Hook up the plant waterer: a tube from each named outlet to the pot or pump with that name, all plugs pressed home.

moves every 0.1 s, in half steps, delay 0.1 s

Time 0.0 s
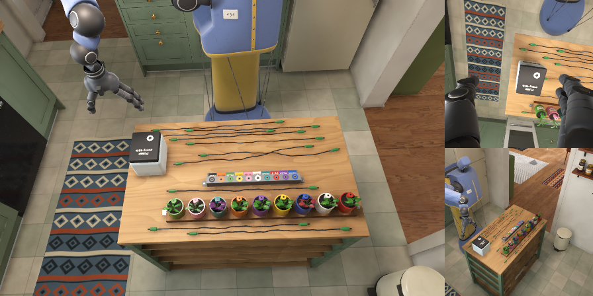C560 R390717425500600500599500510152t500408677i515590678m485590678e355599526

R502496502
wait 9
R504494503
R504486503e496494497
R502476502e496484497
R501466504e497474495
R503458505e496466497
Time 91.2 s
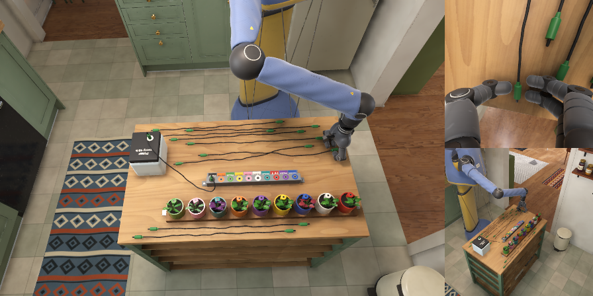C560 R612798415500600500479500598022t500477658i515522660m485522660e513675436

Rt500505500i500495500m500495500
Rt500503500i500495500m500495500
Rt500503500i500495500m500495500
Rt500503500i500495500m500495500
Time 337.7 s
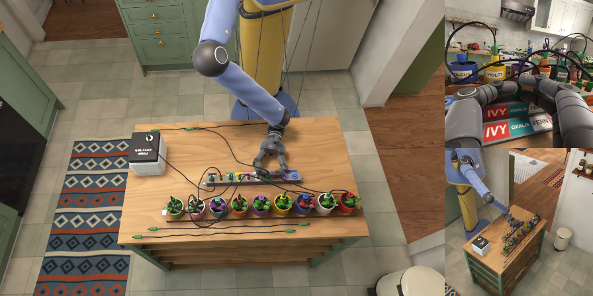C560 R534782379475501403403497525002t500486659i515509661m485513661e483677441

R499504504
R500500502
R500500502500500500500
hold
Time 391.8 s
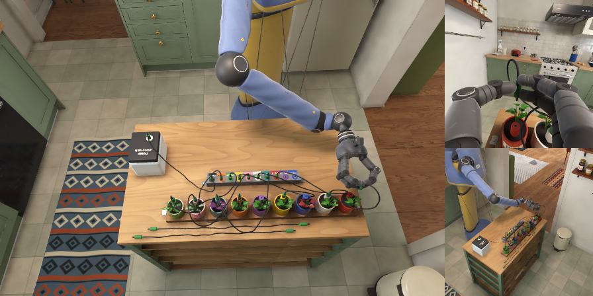C560 R611751350507506400400498493002t500484660i515507662m485511661e507695442

R497552510488508496500e553556522
R499528508
R499510506496504501500
hold
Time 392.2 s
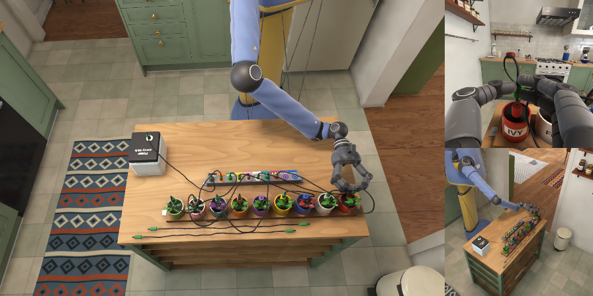C560 R610761352502500400400500498002t500484660i515507662m485511661e515702445

hold
hold
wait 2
R499496506
hold
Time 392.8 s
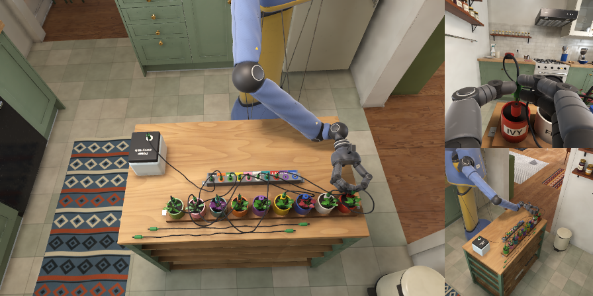C560 R609761352501499400400500499002t500484660i515507662m485511661e515703445

hold
hold
R503500505
R503502505
R503504505
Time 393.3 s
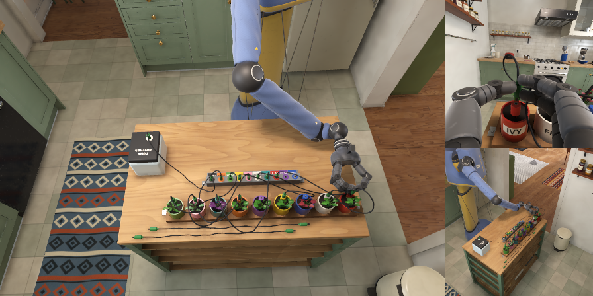C560 R609762352501499400400500499002t500484660i515507662m485511661e515703446

R501506504
R501508506
R501508504
R501504504
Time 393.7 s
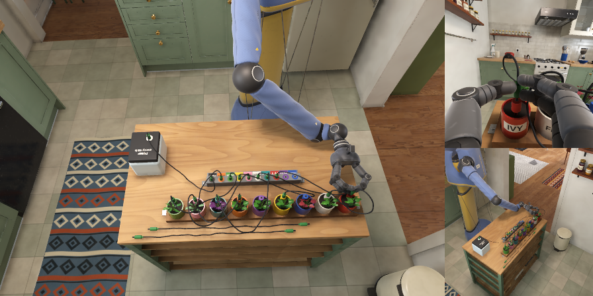C560 R609764352501499400400500499002t500484660i515507662m485511661e516705446

R501502504
hold
hold
hold
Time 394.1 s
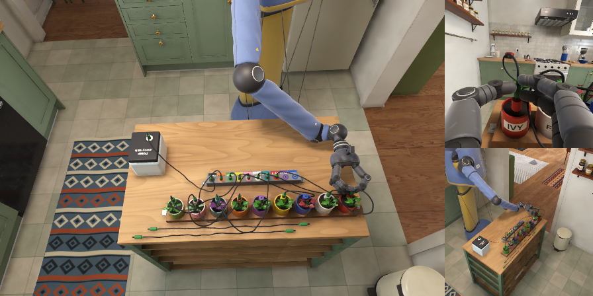C560 R609764352501499400400500499002t500484660i515507662m485511661e516705447

R501512506e503508505
R501524504e507516509
R501526506e505520511
R499522506e501516508
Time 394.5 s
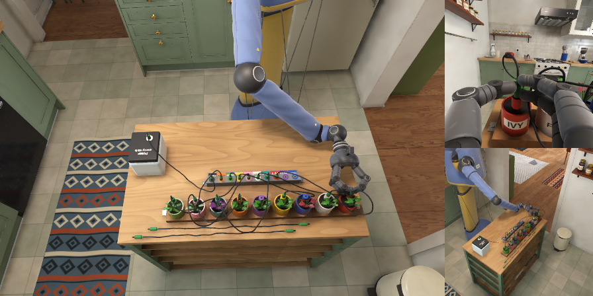C560 R609766352501499400400500499002t500485660i515507662m485512661e517706447

Rm500478486
hold
R501510504
R501500504
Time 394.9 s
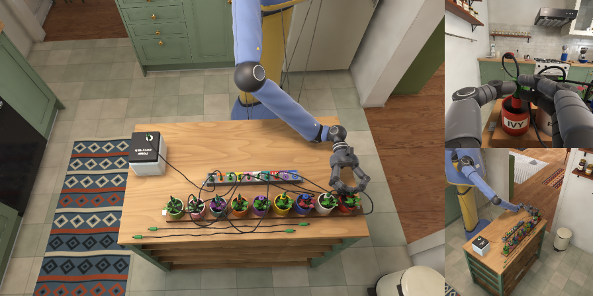C560 R609766352501499400400500499002t500484660i515507662m485512661e517707447

R499498504
hold
R501498506
hold
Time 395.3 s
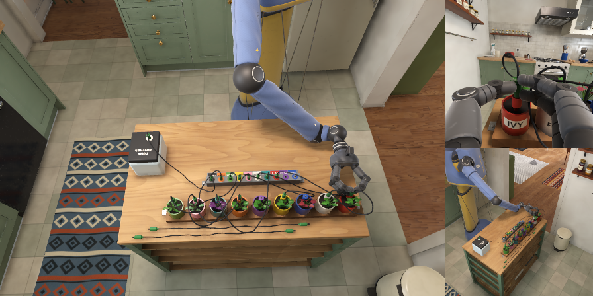C560 R609766352501499400400500499002t500484660i515507662m485511661e516706447

R499494504
hold
hold
R501496504
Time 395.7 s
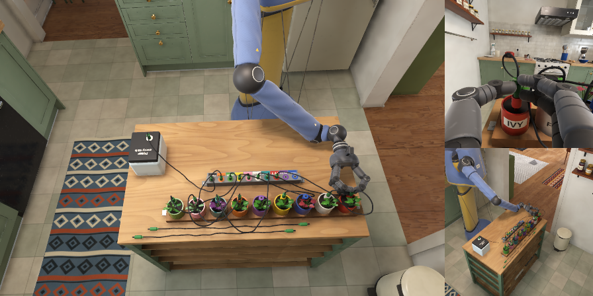C560 R609766352501499400400500499002t500484660i515507662m485511661e516706447

Rt500526481
Rt500521486i500484488m500483489
R501498504t500507494i500499494m500497494
Rt500494500i500513498m500508498
Rt500491501i500516499m500511499
Rt500490501i500516500m500511500
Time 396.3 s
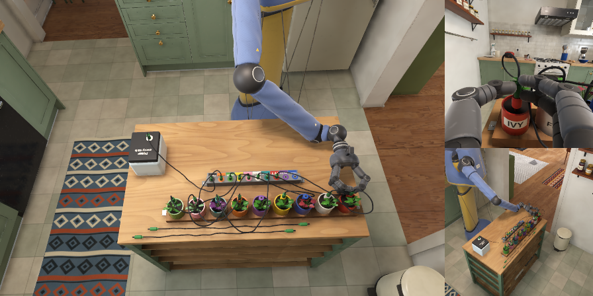C560 R609766352501499400400500499007t500483659i515512659m485514659e516706447

Rt500494500i500508501m500506501
Rt500499498i500502500
Rt500501499i500499500
hold
Ri500499500m500499500
hold
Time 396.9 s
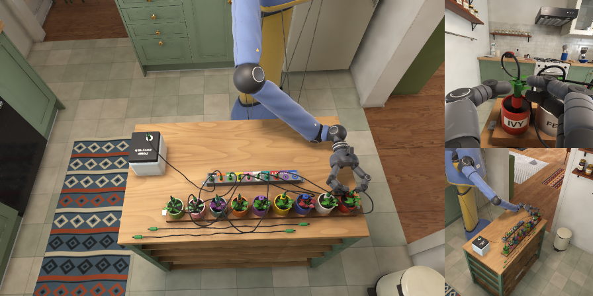C560 R609766352501499400400500499023t500476659i515522660m485522660e516706447

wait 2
R500496528e495518509
R501494551e489538521
R505492553e472570542
R502486543e466582554
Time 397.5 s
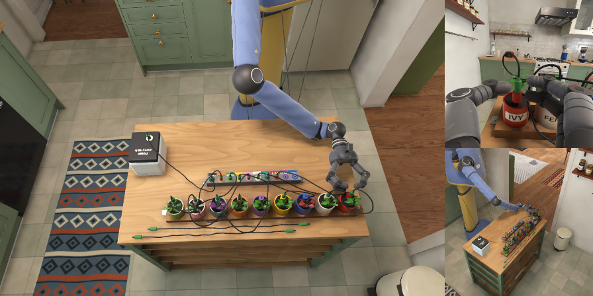C560 R610766358501500400400500499023t500476659i515522660m485522660e513714452

R498486540e468576554
R499486538e472568553
R501486536e477564551
R501464538e475558551
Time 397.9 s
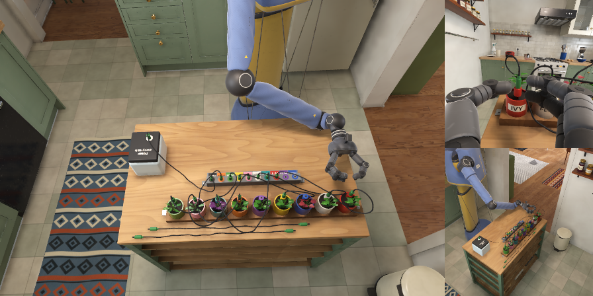C560 R609763366501501400400500499023t500476659i515522660m485522660e507729463

R500422540e471552550
R501392536t500491500i500508500m500509500e473550551
R502378527t500486504i500517507m500517507e484554554
R502384514t500483512i500522517m500523517e499552552
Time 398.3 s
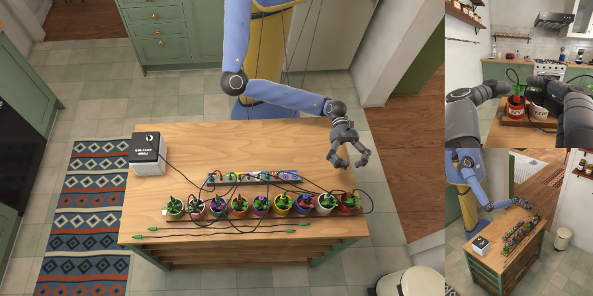C560 R609743374501501400400500499036t500470660i515528661m485529661e502740474

R501398508496500499500t500484515e508542546
R501420504i500509509e511534536
R502442502e514530532
R502464502e511522524
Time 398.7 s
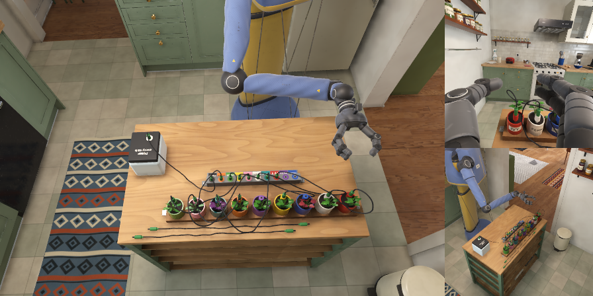C560 R609726375501500400400500499069t500454674i515545676m485546677e505748482

hold
R501494504t500499500
hold
hold
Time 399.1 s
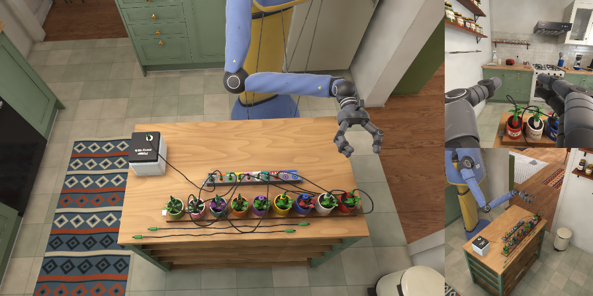C560 R609724375501499400400500499070t500453675i515546676m485546677e505749484

B499498501
B497492504
B494483507
B491474510
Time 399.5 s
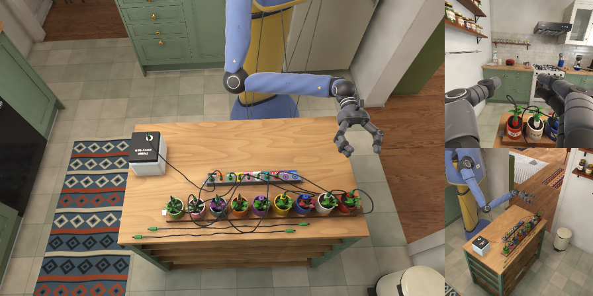C560 R609724375502499400400500498071t500453675i515546676m485546677e503749483

B488467513
B485460516
B483455518
B482452520
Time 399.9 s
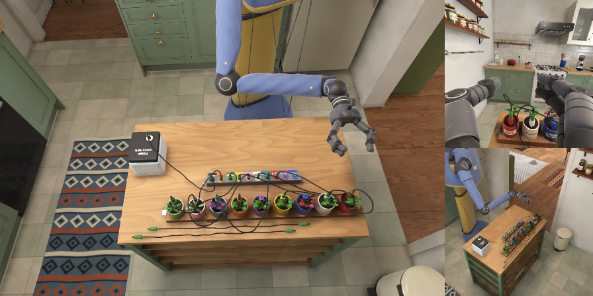C560 R601724377506499400400500494071t500453675i515546676m485546677e490749480

B482451520
B482449520
B483451520
B484454519
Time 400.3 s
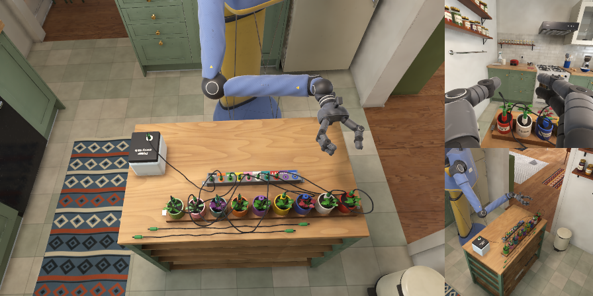C560 R593724379512499401401500488071t500453675i515546676m485546677e476749474

B485459516
B487465514
B490473511
B493481507
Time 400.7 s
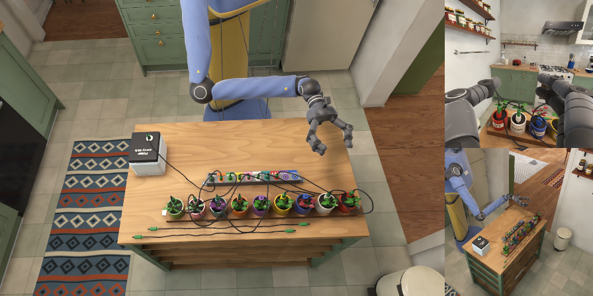C560 R585724380517499401401500483071t500453675i515546676m485546677e466749470

B496490504
hold
hold
hold
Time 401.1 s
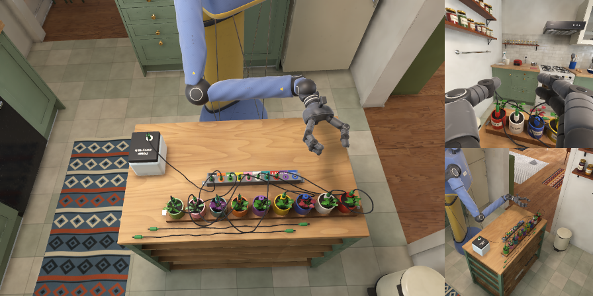C560 R584724380518499402402500482071t500453675i515546676m485546677e464749470

hold
hold
R494492525498490500500t500506492i500492487m500491487e464508511
R491488551498478500500t500511486i500488483m500488483
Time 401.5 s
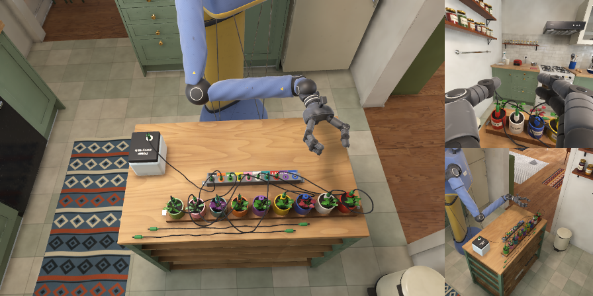C560 R584723380519499402402500481070t500453675i515545676m485546677e461750471

R483484564494468499500t500512485i500489486m500489485
R477478563490462501500t500510490i500490494m500490493
R471484550487462504500i500490498m500490498e345440466
R467496520486466512500i500494499m500494499
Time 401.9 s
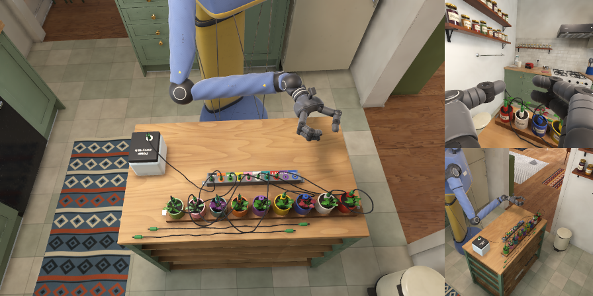C560 R580720393541495409409498459041t500467660i515531661m485531660e434744468

R463508491484468516500t500502500i500494500m500495500
R460512480483470518500t500505500i500496500m500496500
R457510478483470518500t500503500i500501500m500501500
R450510471483468518500t500508497i500497498m500496498e383388471
